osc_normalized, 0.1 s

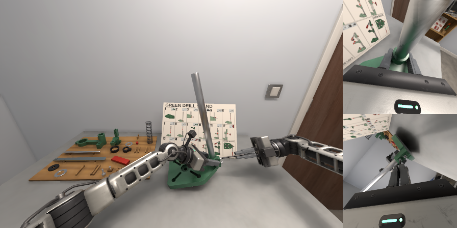R 492 -318 119, 13 95 -28, -53 -17 -83, 4. L 502 -215 94, 15 -91 -39, -97 -20 9, 38. Base. Head -5 21. Camera 134 -8 450, 93 -8 -36, -8 -100 0

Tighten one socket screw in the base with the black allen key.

[0.005, 0.001, 0.003, -0.044, -0.293, 0.086, 0.99, 0.000, 0.000, 0.000, 0.000, 0.000, 0.000, 0.99, 0.000, 0.000, 0.000, 0.000, 0.000]
